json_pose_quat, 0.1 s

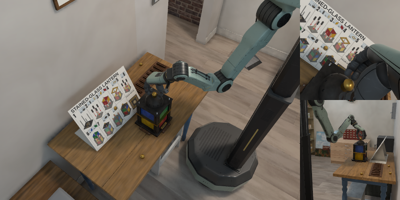R 433 413 268, 0 1 -100, 100 -3 0, 40, tips 19 26 149, 31 85 150, 8 86 150, -13 49 79. Base. Camera -16 1113 1285, 34 -51 -79, -82 -57 1
{"arm": {"position": [0.433, 0.413, 0.268], "rotation": [0.001, -0.716, -0.698, -0.003], "gripper": 0.040, "thumb": [0.019, 0.026, 0.149], "index": [0.031, 0.085, 0.150], "middle": [0.008, 0.086, 0.150], "ring": [-0.013, 0.049, 0.079]}, "base": [0.000, 0.000, 0.000]}

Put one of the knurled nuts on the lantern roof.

{"arm": {"position": [0.433, 0.413, 0.286], "gripper": 0.041, "ring": [-0.013, 0.049, 0.080]}}
